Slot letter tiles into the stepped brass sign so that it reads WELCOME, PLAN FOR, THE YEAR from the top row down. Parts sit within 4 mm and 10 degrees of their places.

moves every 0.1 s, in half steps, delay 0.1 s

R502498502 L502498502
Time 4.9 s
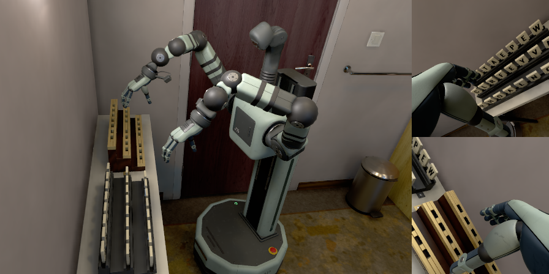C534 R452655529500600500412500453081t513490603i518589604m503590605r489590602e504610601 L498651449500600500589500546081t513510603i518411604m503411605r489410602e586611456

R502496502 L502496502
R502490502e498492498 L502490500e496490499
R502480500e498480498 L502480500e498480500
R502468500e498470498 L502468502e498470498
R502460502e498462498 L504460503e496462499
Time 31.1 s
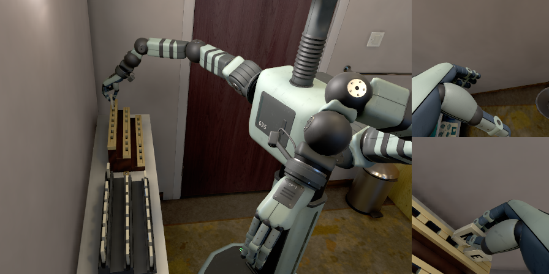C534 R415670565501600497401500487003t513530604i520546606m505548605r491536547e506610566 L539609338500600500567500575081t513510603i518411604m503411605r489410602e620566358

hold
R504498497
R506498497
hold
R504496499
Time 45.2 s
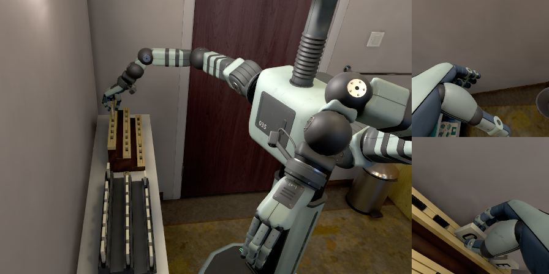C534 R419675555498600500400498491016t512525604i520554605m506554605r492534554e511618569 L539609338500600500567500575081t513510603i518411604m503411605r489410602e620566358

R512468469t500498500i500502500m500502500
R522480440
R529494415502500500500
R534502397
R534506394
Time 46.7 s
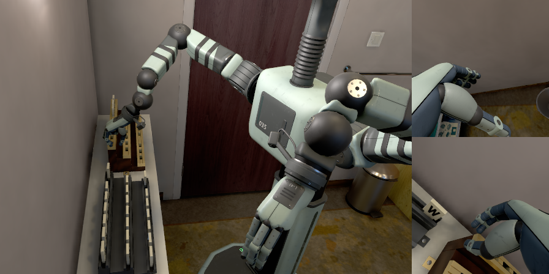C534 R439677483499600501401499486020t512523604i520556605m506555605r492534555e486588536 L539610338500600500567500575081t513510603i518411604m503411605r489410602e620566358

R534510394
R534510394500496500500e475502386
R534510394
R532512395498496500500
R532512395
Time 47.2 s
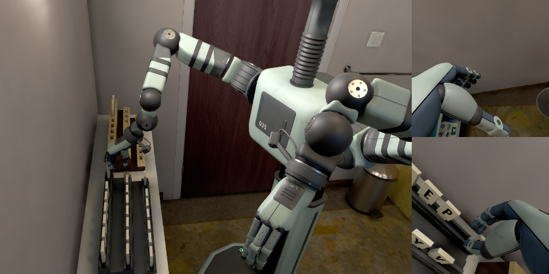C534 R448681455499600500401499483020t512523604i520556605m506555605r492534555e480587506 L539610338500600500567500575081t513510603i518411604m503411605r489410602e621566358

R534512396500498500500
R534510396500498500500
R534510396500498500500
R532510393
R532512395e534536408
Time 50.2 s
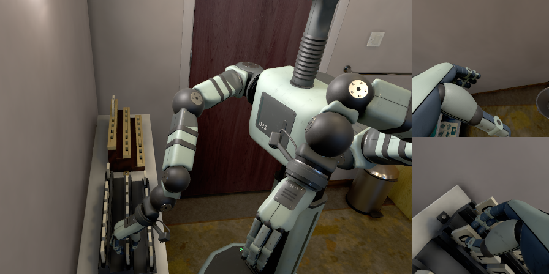C534 R469697391500600500402500480011t513529604i520552605m505552605r492534555e503610450 L539610338500600500567500575081t513510603i518411604m503411605r489410602e621566359

Rr500500501
R501502504t500503500i500496500m500495500
Rt500503500i500496500m500495500
R501496504t500499500i500495500m500497500
R501482504m500501500
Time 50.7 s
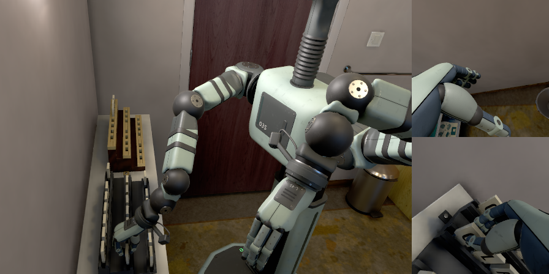C534 R469698391500600500402499480006t513529605i520547606m506547606r492534556e503611450 L539610338500600500567500575081t513510603i518411604m503411605r489410602e621566359

R499462504t500505498i499499499m499498498
R499436508t501511497i499499499m499496498r500500498
R498414514t501514496i499498499m499494498
R494408529t501512496i499496498r500500497
R490418549t501510497i499494498e465440548
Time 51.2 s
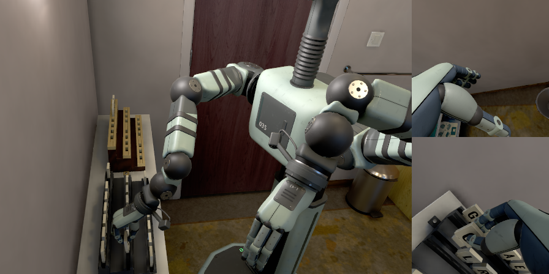C534 R468682394499600500402499480003t513531604i520548605m505547606r492534553e499597455 L539610338500600500567500575081t513510603i518411604m503411605r489410602e621566359

R482446572500500498500m500494497r500500498
R474474591r500500498
R470490605
R472494609500502500500i499495498r500500498
R474494609
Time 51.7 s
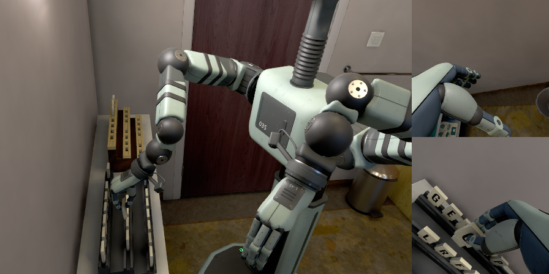C534 R461674417500600499402500480003t513531604i520547605m505546605r492534551e487587476 L539610338500600500567500575081t513510603i518411604m503411605r489410602e620566359

R474494609500502500500r500501498
R471496611e471492599
R472496609500502498500e479494602
R470494609500504498500t500510496r500501498e486496605
R472494609500504500500e492504606
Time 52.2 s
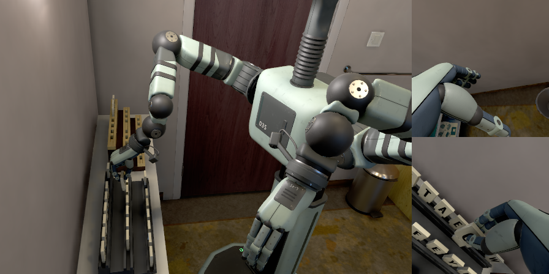C534 R454673445500600499402500482003t513531604i520547605m505546605r492535548e481584503 L539610338500600500567500575081t513510603i518411604m503411605r489410602e621566358

R472494609500504500500
R472496609500504500500
R472496607500504500500
R474494608500504500500
R472494607500504500500
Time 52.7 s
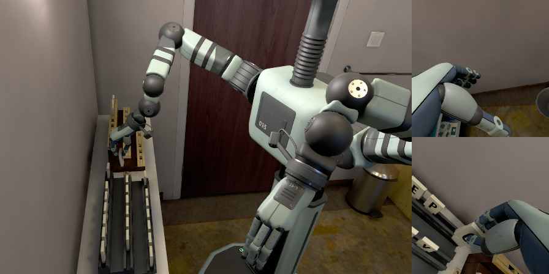C534 R446671474500600499401499486003t513531604i520547605m505546605r492536547e485586533 L539610338500600500567500575081t513510603i518411604m503411605r489410602e621566358

R472496607500504500500e540540608
R470496607e547550603
R468494607500502500500e551558591
R466494606500502500500
R466496604
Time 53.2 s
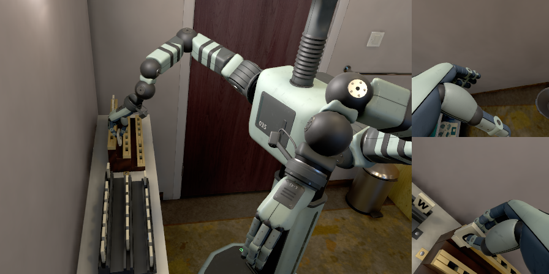C534 R437670502500600499401499489003t513531604i520547605m505546605r492536547e498600559 L539610338500600500567500575081t513510603i518411604m503411605r489410602e620566358

R464496602
R464494602502502500500
R462494602
R460496602500500500500
R459498596
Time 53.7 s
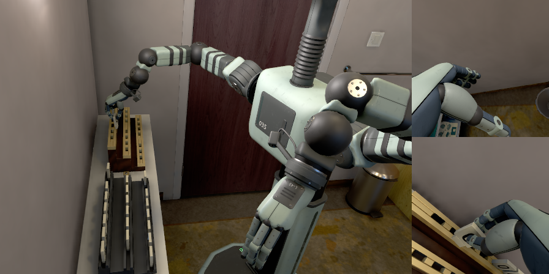C534 R427669529500600499401500490003t513531604i520547605m505546605r492536547e509614568 L539609338500600500567500575081t513510603i518411604m503411605r489410602e620566358

R465500586
R473504565
R484508542
R493504519
hold
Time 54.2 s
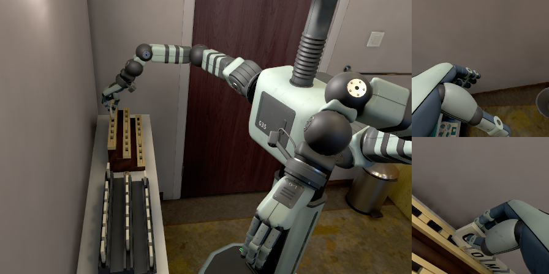C534 R420671544500600499401500490003t513531604i520547605m505546605r492536547e509615568 L539609338500600500567500575081t513510603i518411604m503411605r489410602e620566358

hold
R504498499
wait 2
R504498499
R504498497
Rt499510497r500501500
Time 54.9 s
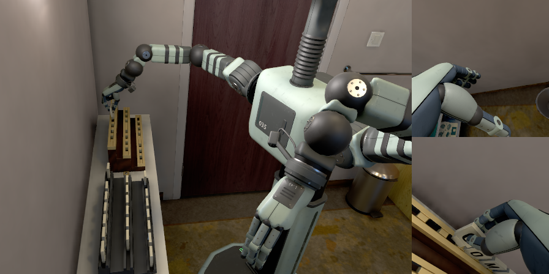C534 R420671544500600499401500490003t513531604i520547605m505546605r492536547e509615568 L539609338500600500567500575081t513510603i518411604m503411605r489410602e620566358

hold
hold
R504498499499490506500
R506500497500480512500
R508502497500478512500
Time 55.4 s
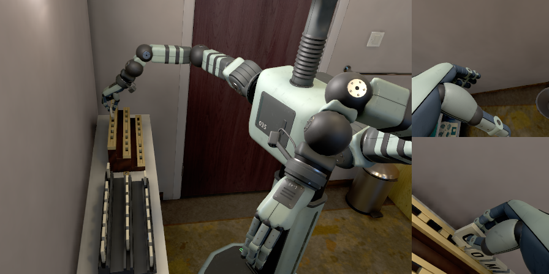C534 R421671544497600499401497485004t512530604i520547605m505546605r492537547e511618569 L539610338500600500567500575081t513510603i518411604m503411605r489410602e620566358

R506502499499484510500
R504506499499492506500
R502510498500496502500
R502516498
R502518500
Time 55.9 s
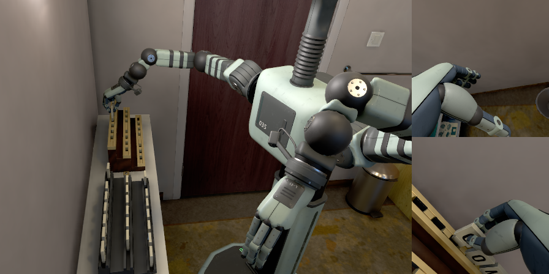C534 R421673543491600498404491475004t512530604i520547605m505546605r492537547e514621570 L539609338500600500567500575081t513510603i518411604m503411605r489410602e620566358

R504516501
R504512501
hold
hold
hold
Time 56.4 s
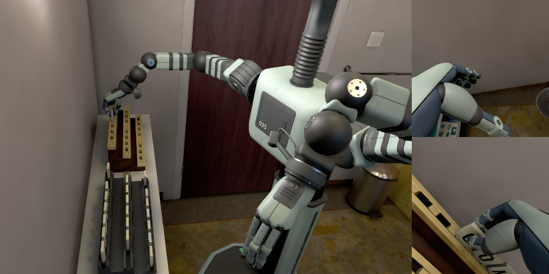C534 R421676543491600498404491475003t512530604i520547605m505546605r492537547e514622570 L539609338500600500567500575081t513510603i518411604m503411605r489410602e620566358

hold
R502500500t500505499i500498499m500497499
Rt501500500i500500501m500499500
Rt500499500i500501500m500501500
hold
Rt500500499i500501500m500501500
Rt500499500i500502500m500502500
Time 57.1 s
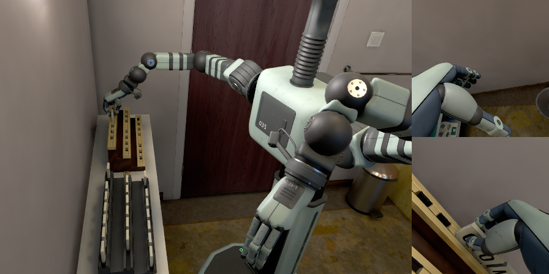C534 R421677543492600498404491475007t512528604i520548605m505548605r492537547e514622570 L539610338500600500567500575081t513510603i518411604m503411605r489410602e620566358

Rt500497500i500504500m500504500
hold
Rm500504500r500498503
Rm500502500r500499504
R502490500i500501500r500499504
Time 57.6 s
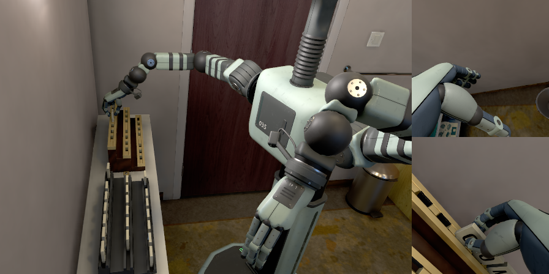C534 R421677543492600498404491475014t512526604i520552605m505552605r492535548e514622570 L539609338500600500567500575081t513510603i518411604m503411605r489410602e620566358

R502474500r500499505
R505466495r500499504
R510466485r500499503
R521478464
R534494440r500500501
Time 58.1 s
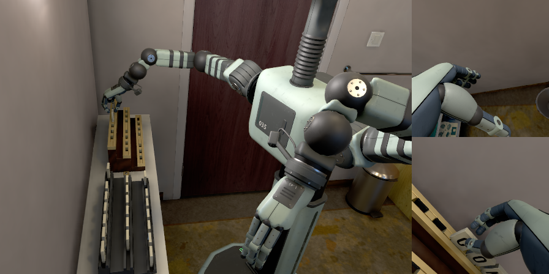C534 R422671541491600498404491475015t512526604i520553605m505553605r492534555e514622571 L539609338500600500567500575081t513510603i518411604m503411605r489410602e620566358

R545506421t501497500i500503500m500503500
R550514412500502498500
R552520408t500498500
R553522406500502498500
R551522406501502496500
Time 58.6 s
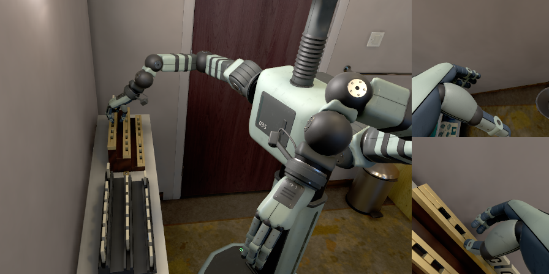C534 R433674520492600499403492476020t513523604i520556605m505556605r492534555e512620570 L539609338500600500567500575081t513510603i518411604m503411605r489410602e620566358

R550520408501502496500
R550520410501502496500
R550522410501502496500
R550522410501502496500
R550522408501504496500
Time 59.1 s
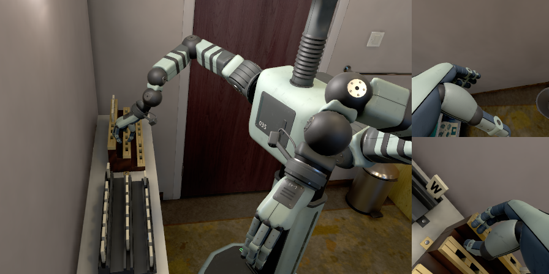C534 R446680495496600500403496478020t512523604i520556605m505556605r492534555e495598555 L539610338500600500567500575081t513510603i518411604m503411605r489410602e620566358

R551520406499504496500
R551520406
R550522408500502498500
R550522408500502498500
R549522406
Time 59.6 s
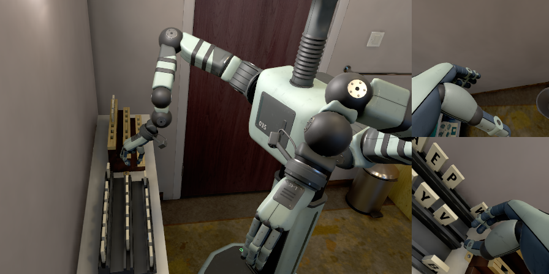C534 R459687470499600500402499480020t512523604i520556605m505556605r492534555e480590519 L539610338500600500567500575081t513510603i518411604m503411605r489410602e620566358

R549522406e491516366
R548524411e502524375
R545524419e511526386
R537524434e514526409
R526522455e510528443
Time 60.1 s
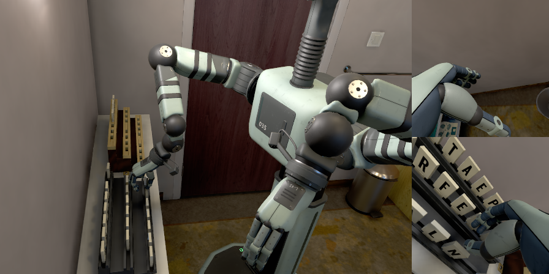C534 R471694447500600500402500480020t512523604i520556605m505556605r492534555e480595488 L539610338500600500567500575081t513510603i518411604m503411605r489410602e621566359

R513516478e506520471
R505508495
hold
hold
hold
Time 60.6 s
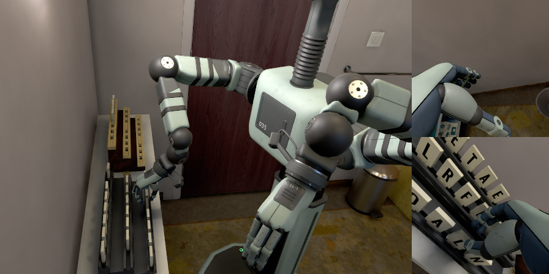C534 R473697442500600500402500480020t512523604i520556605m505556605r492534555e481598484 L539610338500600500567500575081t513510603i518411604m503411605r489410602e621566359

hold
hold
R499498504
hold
R499500504
R499500504
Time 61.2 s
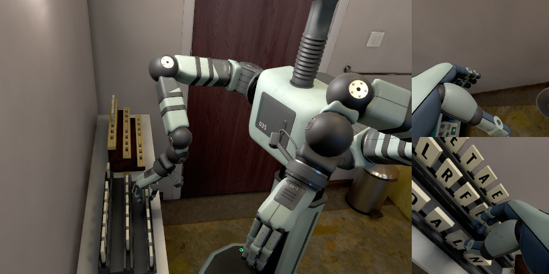C534 R473697442500600500402500480020t512523604i520556605m505556605r492534555e481598484 L539610338500600500567500575081t513510603i518411604m503411605r489410602e621566359

hold
R502500502
R504508503
R505518505t500502500i500498500m500498500
R503526504t500503499m500498499
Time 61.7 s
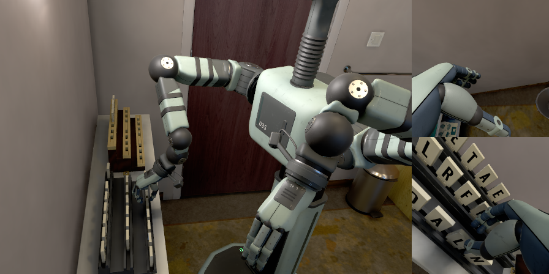C534 R474699442500600500402500480019t512523604i520555605m505555605r492534555e481599484 L539610338500600500567500575081t513510603i518411604m503411605r489410602e621566359

R501526504t501508498i500496499m500496498r500500498
R501520504t500502500i500498500m500497500r500500501
R502514502t500501501i500496500m500497501r500500501
R502508502t500500501m500497501
Rt500502501i500495500m500495500
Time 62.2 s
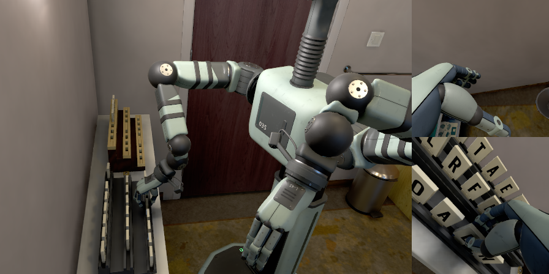C534 R474704443500600500402500480010t513527604i520550605m505551605r492534556e481603482 L539610338500600500567500575081t513510603i518411604m503411605r489410602e621566359

Rt500504500i500495500m500495500
R502496502t500504500i500495500m500495500
R502482502t499500500i500495500m500499500
R500462502t500505499i499499499m500498499r500500499
R497436506t501510497i499498498m500497498r500500498
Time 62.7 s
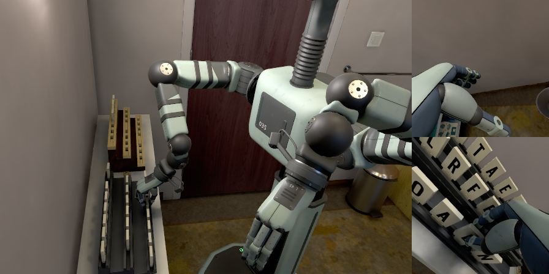C534 R474700443500600500402500480005t512528605i520545606m505547606r492534556e481600483 L539610338500600500567500575081t513510603i518411604m503411605r489410602e621566359

R494414513t502514495i499497498m500495497r500500497
R486406532i499495498e498432562
R475410551t501511496i499494498m499494497r500500498e496440590
R462430572i499493498r500500498
R452450587500502498500r500500498
